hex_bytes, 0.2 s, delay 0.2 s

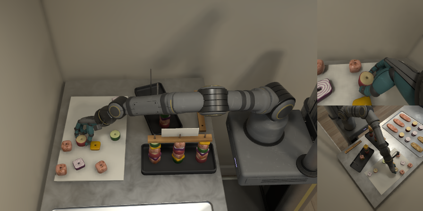R -268 1028 746, -31 87 -39, -79 0 62, 22, tips 13 14 104, 13 62 105, 5 36 62. Base. Camera 1055, 1 75 66, 100 -1 0

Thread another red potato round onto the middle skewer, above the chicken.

70E7546278147FF7DAEAC8008008008008008008008017EA800800800
